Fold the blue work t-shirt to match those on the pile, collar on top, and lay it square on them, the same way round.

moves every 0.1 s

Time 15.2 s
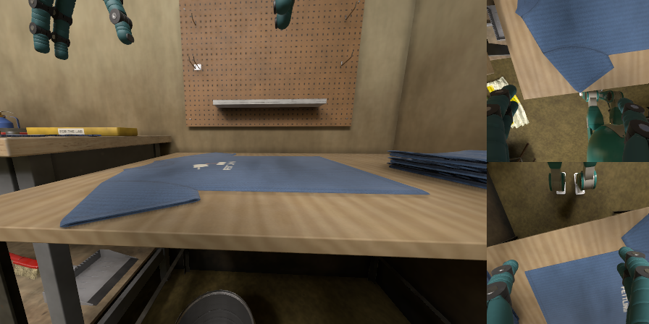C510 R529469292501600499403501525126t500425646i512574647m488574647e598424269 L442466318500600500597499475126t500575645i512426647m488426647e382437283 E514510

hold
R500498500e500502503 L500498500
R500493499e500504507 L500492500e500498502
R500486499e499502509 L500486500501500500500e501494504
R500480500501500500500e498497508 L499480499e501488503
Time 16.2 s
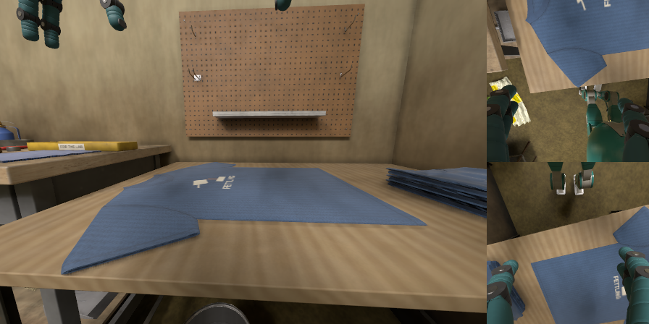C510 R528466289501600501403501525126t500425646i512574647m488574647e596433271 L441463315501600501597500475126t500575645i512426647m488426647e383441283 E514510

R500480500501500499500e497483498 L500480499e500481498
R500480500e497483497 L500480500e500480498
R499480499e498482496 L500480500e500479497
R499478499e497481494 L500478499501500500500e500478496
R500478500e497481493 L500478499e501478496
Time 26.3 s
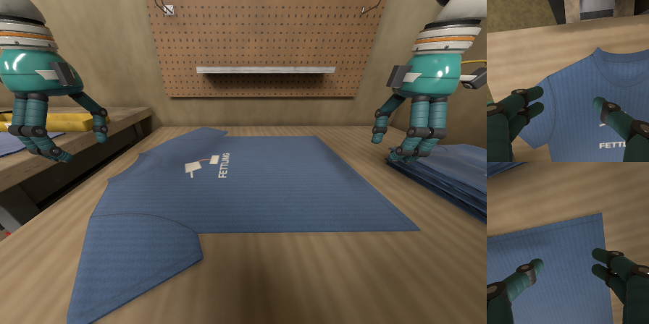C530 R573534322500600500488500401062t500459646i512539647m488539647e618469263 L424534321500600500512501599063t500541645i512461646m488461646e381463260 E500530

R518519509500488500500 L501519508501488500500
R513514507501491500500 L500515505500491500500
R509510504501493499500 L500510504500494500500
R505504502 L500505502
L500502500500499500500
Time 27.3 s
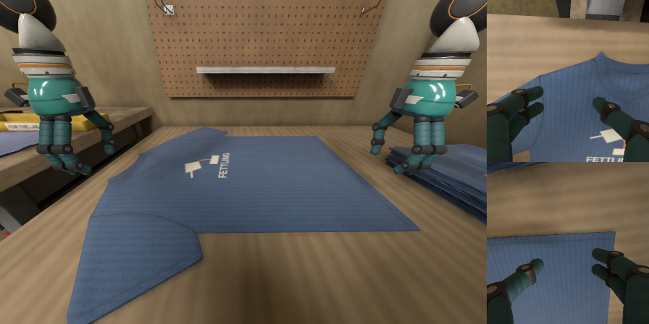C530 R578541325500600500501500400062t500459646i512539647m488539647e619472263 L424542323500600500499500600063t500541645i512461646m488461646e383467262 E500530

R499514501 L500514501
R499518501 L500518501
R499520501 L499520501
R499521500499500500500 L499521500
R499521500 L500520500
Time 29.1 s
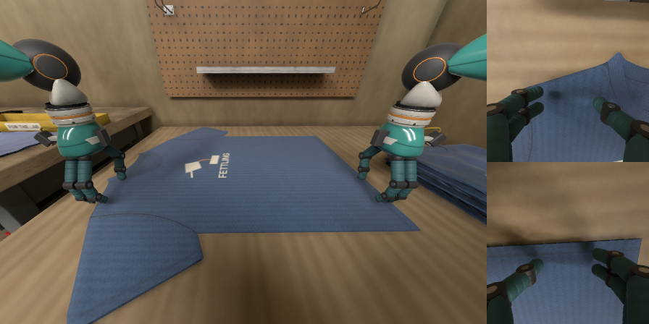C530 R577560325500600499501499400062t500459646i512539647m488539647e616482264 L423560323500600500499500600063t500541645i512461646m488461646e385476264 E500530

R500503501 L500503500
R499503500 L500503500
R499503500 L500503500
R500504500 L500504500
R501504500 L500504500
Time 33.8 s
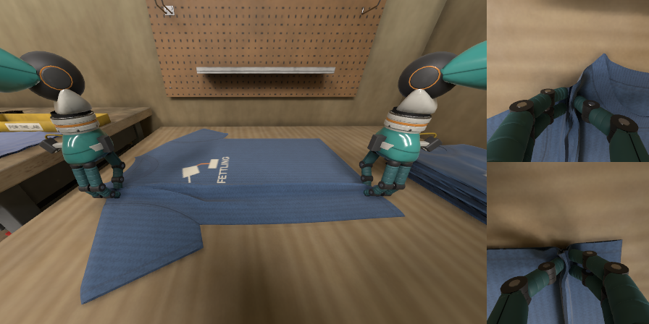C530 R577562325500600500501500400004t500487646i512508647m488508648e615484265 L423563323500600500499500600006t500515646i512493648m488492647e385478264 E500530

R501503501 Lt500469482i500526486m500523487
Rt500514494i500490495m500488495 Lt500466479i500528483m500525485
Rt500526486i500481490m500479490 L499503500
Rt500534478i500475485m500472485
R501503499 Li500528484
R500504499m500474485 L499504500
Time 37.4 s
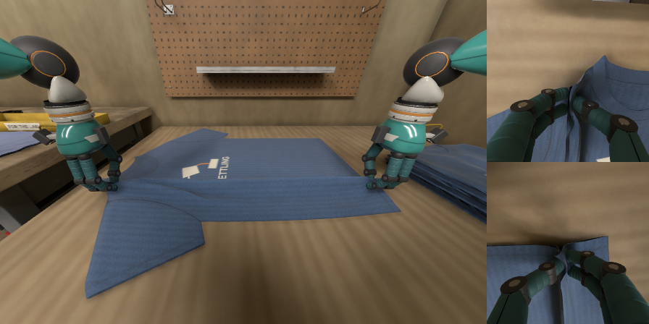C530 R577557325500600500501500400000t500488645i512505646m488506646e616482264 L423558323500600500499500600003t500514645i512494647m488494646e385476264 E500530

R501478499 L499478499
R501477499500500500500 L499477499
R500477499501500500500 L499477498501500500500
R500477499502500501500 L499477498502500500500
R500478497502500500500 L500477498502501500500
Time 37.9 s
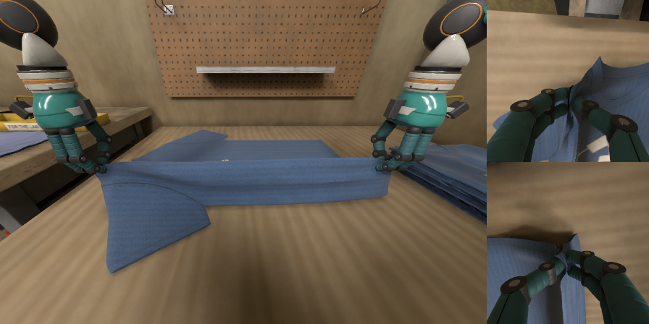C530 R577544325500600502501502400000t500488645i512505646m488506646e618476263 L423545323500600502499498600003t500514645i512494647m488494646e382470261 E500530

R501478497502500500500 L500477498502500500500
R500477497502500500500 L500477497502500500500
R500477496502500500500 L499477496502500500500
R500478496502500500500 L499478496502500500500
R501479497502500500500 L500480497502500500500
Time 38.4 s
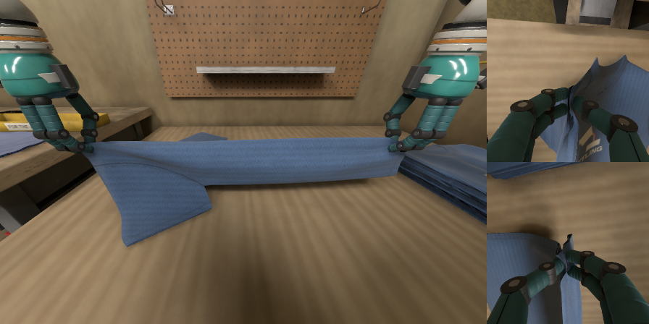C530 R577532323500600507501507400000t500488645i512505646m488506646e621470260 L423532321500600507499493600003t500514645i512494647m488494646e379464258 E500530

R501482497 L500483497
R501487497501500500500 L499487497501500500500
R500491498 L500491498
L500495499
hold
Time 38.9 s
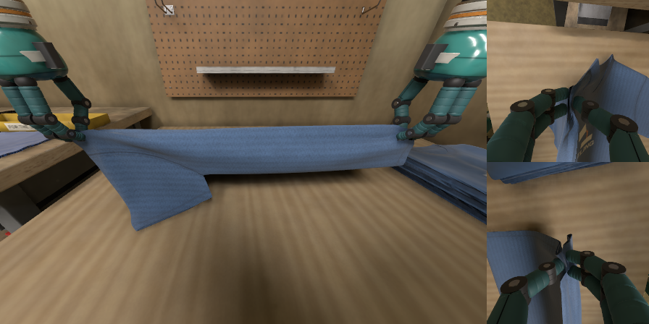C530 R578526322500600508501508400000t500488645i512505646m488506646e623467258 L423527320500600508499492600003t500514645i512494647m488494646e378461256 E500530

hold
hold
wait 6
R500496498501500500500 L500497498501500500500
R500492497502500500500 L500492497503500500500
R500486495504500500500e506489492 L499486495504500501500
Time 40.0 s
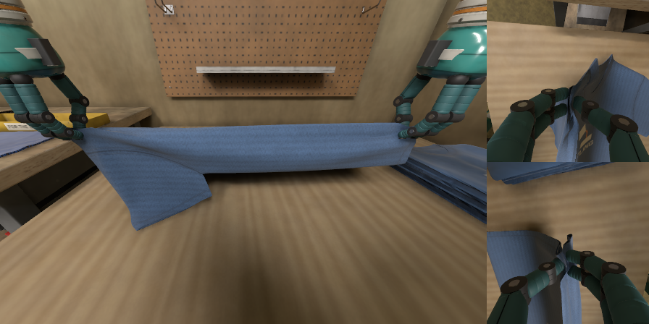C530 R578525322500600509501509400000t500488645i512505646m488506646e623466257 L423525320500600510499490600003t500514645i512494647m488494646e377460255 E500530

R500482493504500500500 L499482493504501501500
R500478491505500500500 L500478491505501500500
R500476490506500500500 L500476490506500500500
R501475490506500500500 L500475490506500500500
R500475490505500500500 L500476489506500500500
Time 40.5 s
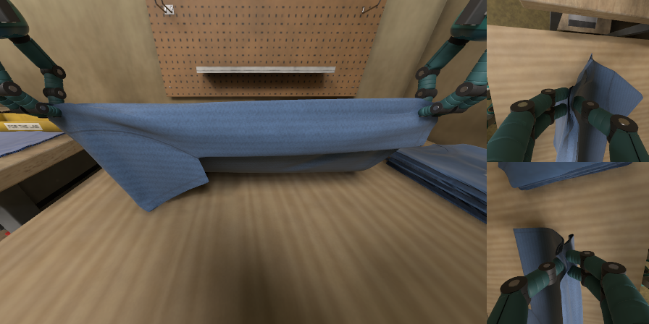C530 R578513317500598520501520402000t500488646i512505646m488506646e628459251 L423513316500598519499481598003t500514645i512494647m488494646e373454248 E500530

R500475489505500500500 L500475489506500500500e494485484
R500476489506500500500 L500475489506500500500
R500476489506500500500 L500475489505500500500
R500475489506500501500 L500475489505500500500
R500476489505500501500 L499476489506500500500
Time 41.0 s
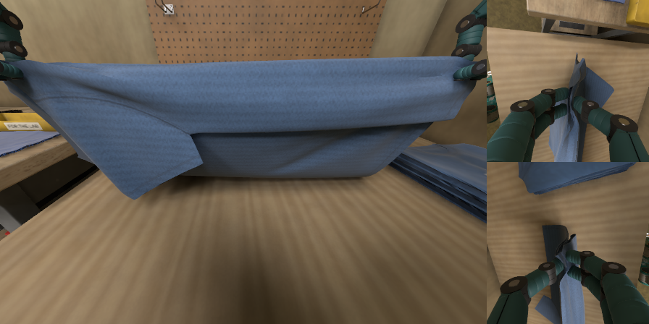C530 R577499312500595530500530405000t500488646i512505646m488506646e631453243 L423499310500595530499470595003t500514645i512494647m488494646e370447239 E500530

R500476488505500500500 L500477488506500500500
R500475488506500500500 L500476488506500500500
R501476488506500500500 L500476488506500500500
R501476488506500500500 L500477488506500500500
R500477487506500500500 L500477488506500501500
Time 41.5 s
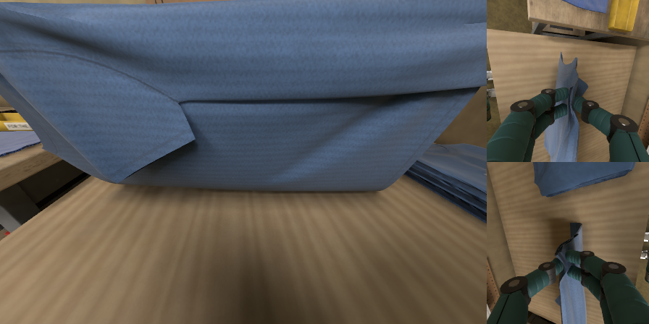C530 R578486306500591541500541409000t500488646i512505646m488505646e633447234 L423486304500591541499459591003t500514645i512494647m488494645e368443230 E500530

R500477487506500500500 L499477487506500501500m500523487
R500477487506500500500 L499477487506500500500
R500476487506500500500 L500477487506500500500
R500476487506500500500 L500477486506500500500
R501477487506500500500 L500477486506500500500
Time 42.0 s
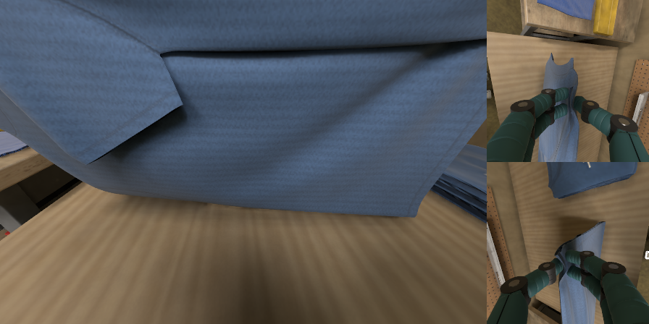C530 R578473299500586551500551414000t500488646i512504645m488505646e635442225 L423473297499586551499449586003t500514645i512494647m488494645e367440221 E500530

R500478486506500500500 L500478486506500500500
R500477486506500500500 L500478486506500500500
R501477485506500500500 L499478486506500500500
R501477485506500500500 L500477485507500500500
R500478485506500500500 L500477485507500500500
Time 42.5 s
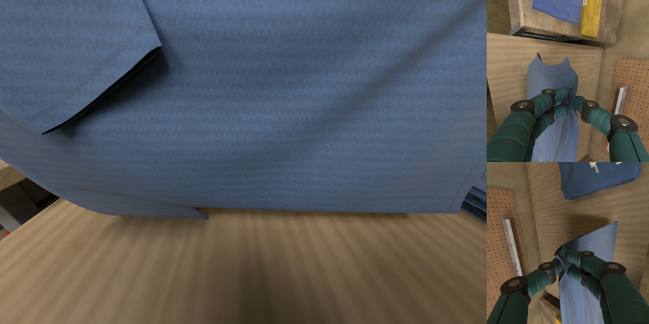C530 R578460291500580560500560420000t500487646i512504645m488505646e635439215 L423460290499579561499439579003t500514645i512495647m488495645e366438212 E500530

R500478485506500500500 L500478485506500500500
R500478485507500500500 L500479485506500500500
R500478484507499500500 L500479484506500500500
R500478484506500500500 L500478484506500500500
R500478484506500500500 L500478484506500500500
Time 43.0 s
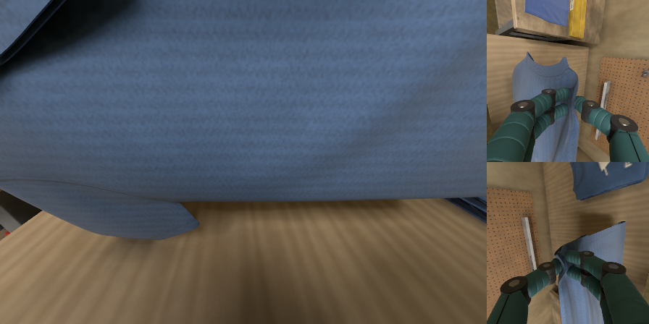C530 R578448283500572570501570428000t500487646i512504645m488505646e635437205 L423448281499572569499431572003t500515645i512495646m488495645e366438205 E500530

R500479485506500500500 L499479484506500500500
R501481485506500500500 L499481485506500500500
R501483487505500500500e501502491 L500483487505500500500
R500487490503500500500 L500488491504500500500
R500491494502500500500 L500492494503500500500
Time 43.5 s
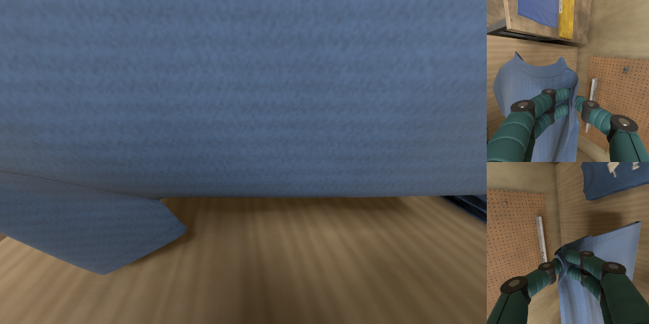C530 R578438276500565576501576435000t500487646i512504645m488505645e635438200 L423439274500565576499424565003t500515646i512495646m488495645e366439200 E500530

L500496497
R500499499
hold
hold
hold
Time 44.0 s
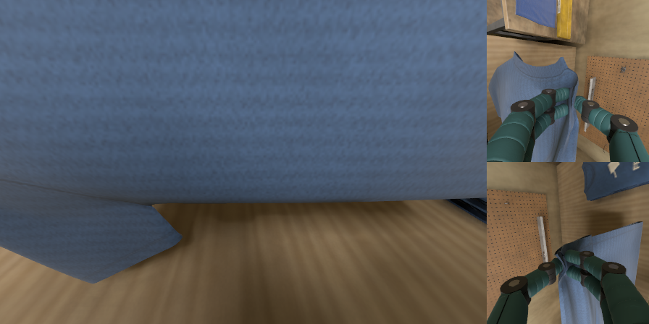C530 R578437275500564577501577436000t500487646i512504645m488505645e635438200 L423437273500564577500423564003t500515646i512495646m488495645e366439199 E500530

hold
hold
hold
hold
hold
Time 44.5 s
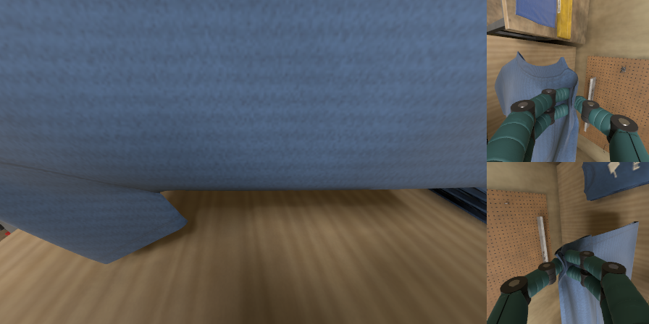C530 R578438275500564577501577436000t500487646i512504645m488505645e635438200 L423437273500564577499423564003t500515646i512495646m488495645e366438199 E500530

hold
hold
hold
hold
hold
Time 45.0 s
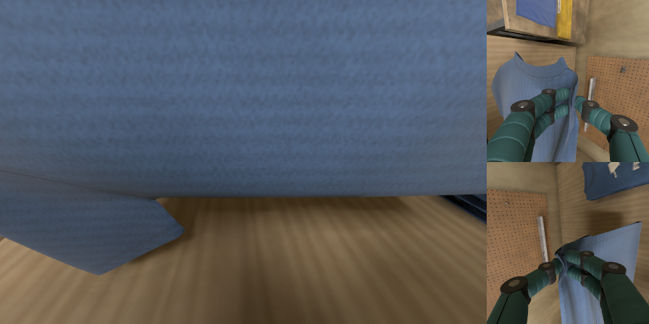C530 R578438275500564577501577436000t500487646i512504645m488505645e635438200 L423438273500564577500423564003t500515646i512495646m488495645e366438199 E500530

hold
hold
R500500496498500500500 L500500496498500500500
R500500492496500500500 L500501492495500501500
R501501488493500500500 L499502488492500501500
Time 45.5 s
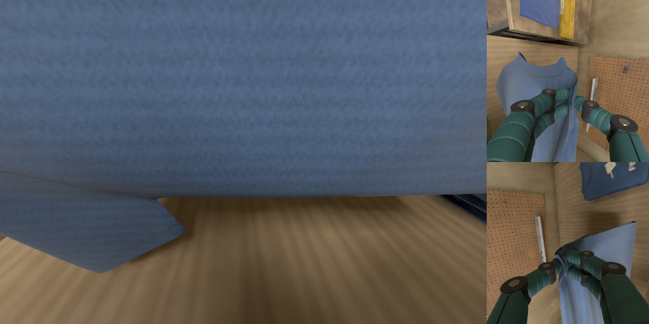C530 R578438273500567575501575433000t500487646i512504645m488505645e635437201 L423438272499567574500426567003t500515646i512495646m488495645e366438201 E500530

R501504485489500500500 L499503485490500500500
R500507484487500500500 L500506484487500500500
R500509484486500500500 L500509485485500500500
R500513488486500500500 L500513488486500500500
R500517492487500500500 L499516491488499500500
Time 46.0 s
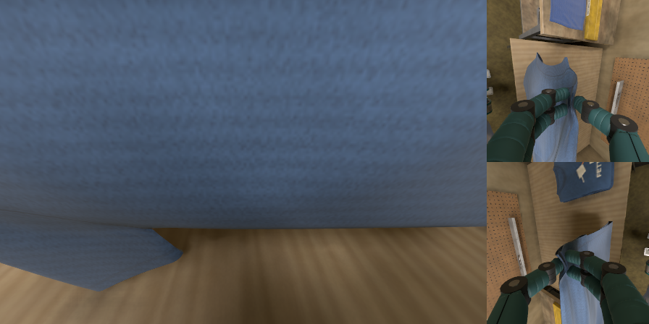C530 R578442265500582557501557418000t500487646i512504645m488505646e635437208 L423442263500582557500443582003t500514645i512495647m488495645e367437207 E500530

R500521494488500500500 L499521494488499500500
R500524495489500500500 L500524496489500500500
R500523499491500500500 L500523499491500500500
R500520504493500500500 L500519503493500500500
R500516512496500500500 L500516512
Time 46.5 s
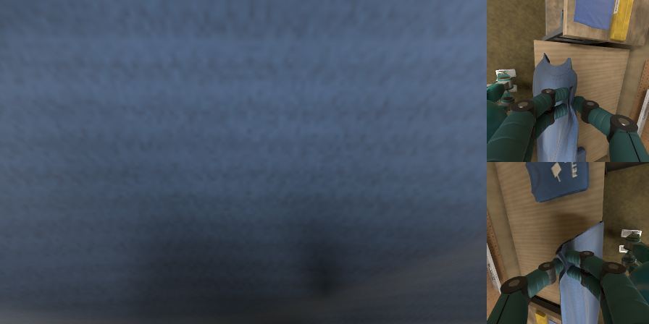C530 R578454264500591541501541409000t500488646i512504645m488505646e635437208 L423454262500591541499459591003t500514645i512494647m488494646e366437206 E500530

R500513519498500500500 L500513520498500500500
R500512523498500500500 L500512523498500500500
R500512525498500500500 L500512524498500500500
R500513522 L500513522
R500514519 L500514520501500500500
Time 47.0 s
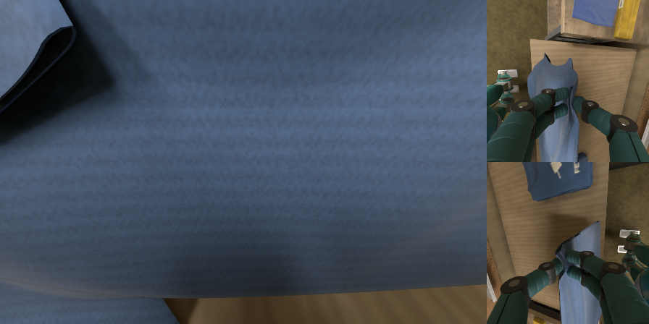C530 R578461275499593537501537407000t500488646i512504645m488505646e635438216 L423462273499593537499463593003t500514645i512494647m488494646e367438213 E500530

R500515517501500500500 L500515518
R500515517502500500500 L499515517
R500516516 L499515517501500500500
R500516516 L500516518e500500504
R500517516501500500500 L500517518
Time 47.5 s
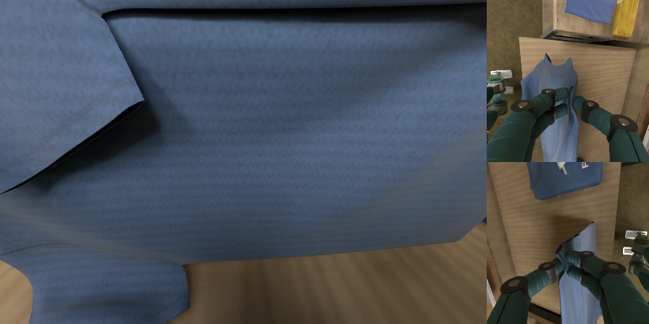C530 R578470284500592539501539408000t500488646i512504645m488505646e635440220 L423471283499592538499462592003t500514645i512494647m488494646e367439217 E500530

R500517516 L500516517502500500500
R500518516 L500517517
R500517516501500500500 L500516517
R500516516 L500517517
R501516516501500500500 L500517517501500500500
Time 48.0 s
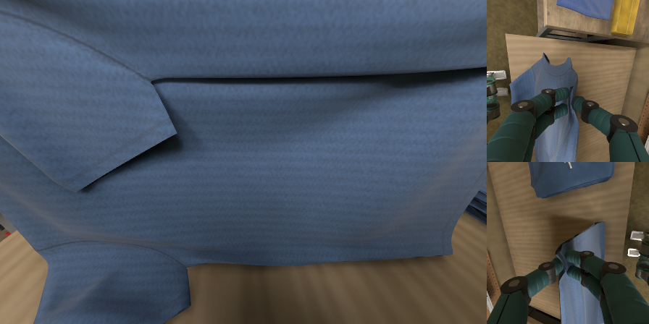C530 R577480293499592540501540408000t500488646i512504645m488505646e635444225 L423480292499592540499460592003t500514645i512494647m488494646e367441222 E500530

R500516516 L500516517
R500517516501500500500 L500516517501500500500
R500517517502500500500 L500516517502500500500
R500517517e499504508 L499516517
R500516517502500500500 L500516517502500500500
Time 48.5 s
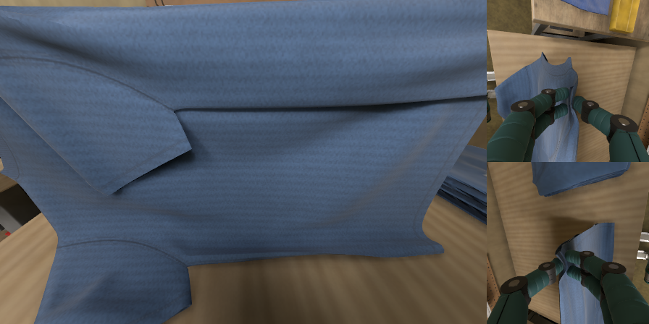C530 R577489302499591542501542409000t500488646i512504645m488505646e635447230 L423489302499591541499459591003t500514645i512494647m488494646e367444228 E500530

R500516517 L500516517502500500500
R500517516501501500500 L500517517502500500500
R500516517502500500500 L500517517
R500516517502500500500 L500516518502500500500
R500516517502500500500 L499516518502500500500
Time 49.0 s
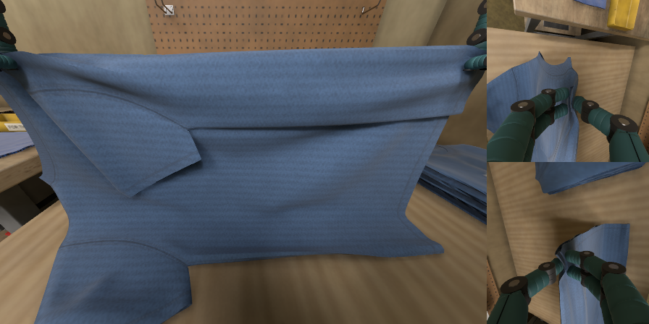C530 R577498311499590544501544410000t500488646i512504645m488505646e634452236 L423498311499590544499456590003t500514645i512494647m488494646e368448235 E500530

R500517517502500500500 L500516517502500500500
R500517517502500500500 L500516517502500500500
R500514516 L500515515
R501512514501500500500 L499512513501500500500e502503507
R500510510501500500500 L500509510
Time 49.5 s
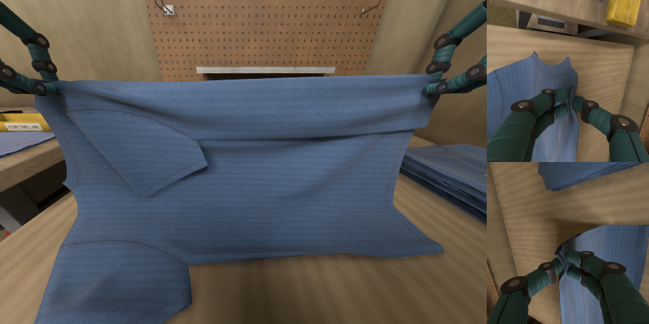C530 R577506320499589546501546411000t500488646i512504645m488505646e632457242 L423507320499589546500454589003t500514645i512494647m488494646e370452240 E500530

R500507506 L500506507501500500500
R500502503501500500500
hold
hold
hold
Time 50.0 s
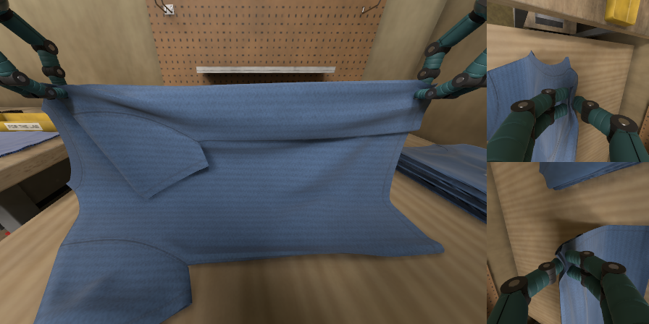C530 R577508322499588547501547412000t500488646i512504645m488505646e632458243 L423508322499588547500453588003t500514645i512494647m488494646e370452241 E500530

hold
L500500500
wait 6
R500502503 L500502503501500500500
R501504506 L500504506
R501507510501500500500 L500507510501500500500
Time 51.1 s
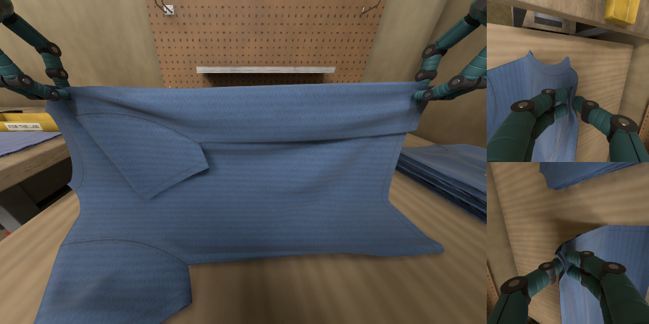C530 R577509323499588547501547412000t500488646i512504645m488505646e632459244 L423509323499588547500453588003t500514645i512494647m488494646e370453242 E500530

R500509513 L500509514
R500512516502500500500 L500512517502500500500
R500513517 L500513518
R501514518502501499500 L500513519502500500500
R501514518 L500513519502500500500
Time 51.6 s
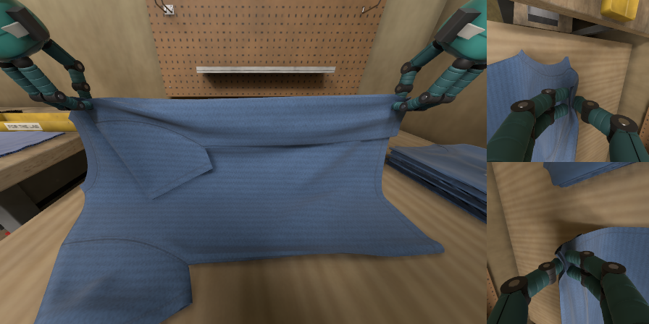C530 R577515332500587549501549413000t500488646i512504645m488505646e629464249 L423515332499587549500451587003t500514645i512494647m488494645e373458248 E500530

R500514518502500500500 L500515518502500499500
R500514518 L500514518502500499500
R500515517502500500500 L500514518502500500500
R500515517 L500515518
R500515517 L500515518502500500500
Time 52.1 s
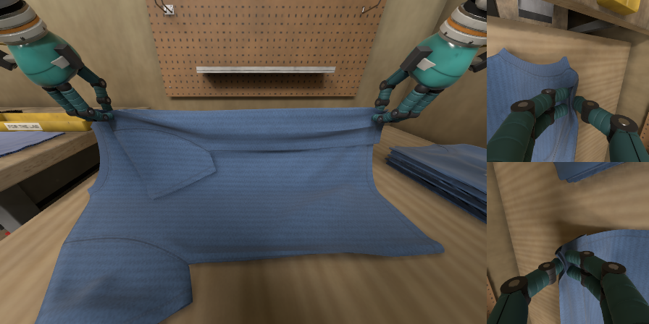C530 R577523341500586552500552414000t500487646i512504645m488505646e626470254 L423524342500586552500448586003t500514645i512494647m488494645e376463254 E500530

R501515518501500500500 L500515518
R500516517 L500515517
R500516517502500500500 L500516517501500500500
R501516517 L499516517e509507510
R500516517 L499516516501500500500
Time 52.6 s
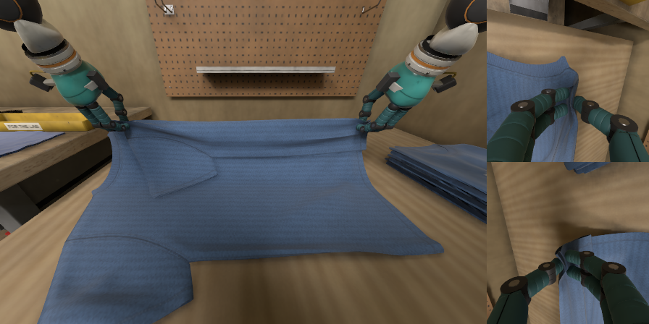C530 R577532351500585553500553415000t500487646i512504645m488505646e621476260 L423532351500585553500447585003t500514645i512494647m488494645e380469260 E500530

R500515517501500500500 L500514517502500500500
R500517516 L500518517
R501516517501500500500 L500516517
R500515517502500500500 L500515517501500500500
R500515517 L500515517
